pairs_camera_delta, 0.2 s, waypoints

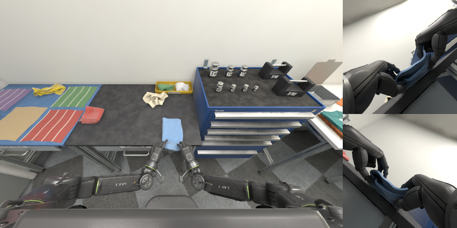R 46 182 661, -32 -27 91, -19 -92 -34, 2, tips 12 30 105, 20 43 106, 3 45 107, -8 34 49, -18 34 44. L -40 183 662, 32 -27 91, -19 92 33, 15, tips 14 -33 104, 19 -74 106, 6 -47 107, -8 -34 49, -18 -34 44. Base. Head 0 50. Camera 1447, 0 -64 -77

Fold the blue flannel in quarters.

R: position x=+0 y=-18 z=-13 rotation rx=-4.6 ry=+0.0 rz=+0.0 grip=-2 thumb thumb_x=+2 thumb_y=+19 thumb_z=-7 index index_x=-2 index_y=-10 index_z=-4 middle middle_x=+1 middle_y=-11 middle_z=-6 ring ring_x=+0 ring_y=+0 ring_z=+0 little little_x=+0 little_y=+1 little_z=-1 | L: position x=+0 y=-17 z=-14 rotation rx=-4.6 ry=+0.0 rz=+0.0 grip=-15 thumb thumb_x=+1 thumb_y=-13 thumb_z=-5 index index_x=+0 index_y=+0 index_z=+0 middle middle_x=-2 middle_y=+13 middle_z=-6 ring ring_x=+0 ring_y=-1 ring_z=-1 little little_x=+0 little_y=+0 little_z=-1 | base forward=+0 left=+0 turn_left=+0.0 | head pan=+0.1 tilt=+0.0
